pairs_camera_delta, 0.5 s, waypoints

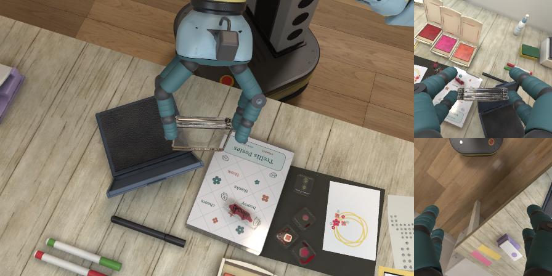R -202 -387 648, -1 33 94, 44 85 -29, 112, tips 19 -66 131, 19 66 131, -19 66 131, -19 -66 131. L -2 -16 509, -10 91 40, -99 -4 -14, 67, tips 19 42 131, 19 -41 131, -19 -43 131, -19 43 131. Camera 738, 1 -33 -94

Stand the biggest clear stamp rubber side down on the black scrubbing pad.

R: position x=+0 y=+0 z=+0 rotation rx=-0.1 ry=+0.0 rz=+0.0 | L: position x=-45 y=-21 z=+7 rotation rx=-7.1 ry=+6.8 rz=+23.4 grip=+1 thumb thumb_x=+0 thumb_y=+0 thumb_z=+0 index index_x=+0 index_y=+0 index_z=+0 middle middle_x=+0 middle_y=+9 middle_z=+0 ring ring_x=+0 ring_y=-10 ring_z=+0
